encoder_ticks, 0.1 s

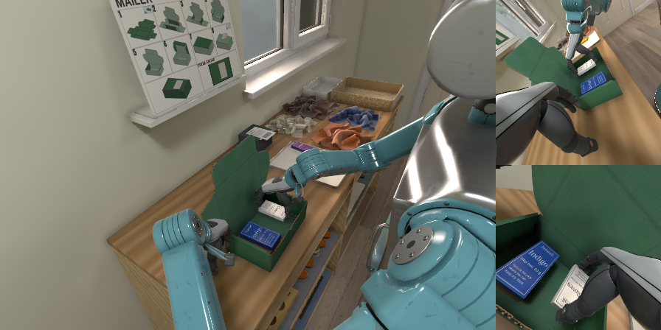R joints 43 18 -60 114 9 -97 61, 454 -45 67, 0 0 -100, 100 3 0, 83, tips 15 -1 125, 21 96 126, 4 96 125. L joints 37 45 -24 111 76 -83 -30, 449 212 129, -1 0 -100, -37 93 0, 65, tips 15 -6 124, 21 -87 126, 4 -87 126. Torso joints 305. Base. Camera 130 499 686, 49 -65 -58, -82 -57 -6
2543,2254,1362,3349,2149,945,2746,83,15,-1,125,21,96,126,4,96,125,2473,2558,1770,3313,2914,1107,1709,65,15,-6,124,21,-87,126,4,-87,126,305,0,0,2048

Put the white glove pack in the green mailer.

2508,2259,1336,3298,2113,1020,2758,68,16,28,124,20,76,127,4,85,125,2472,2558,1770,3312,2914,1109,1708,66,15,-6,124,21,-87,126,4,-86,125,306,0,0,2048
